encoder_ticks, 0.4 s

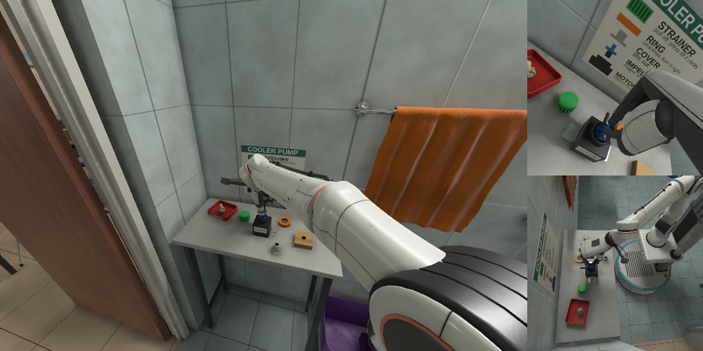R joints -34 4 99 -46 54 38, 604 281 121, 6 0 -100, 100 -5 6, 0, tips 22 51 176, 23 80 178, 9 64 89, -14 60 80, -31 59 72. Torso joints 311. Camera 31 174 586, 87 16 -46, 18 -98 0
1663,2098,3175,1523,2666,2483,0,22,51,176,23,80,178,9,64,89,-14,60,80,-31,59,72,311

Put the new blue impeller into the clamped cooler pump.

1662,2099,3190,1519,2649,2500,0,22,60,173,24,71,175,9,63,89,-14,60,80,-31,59,72,311
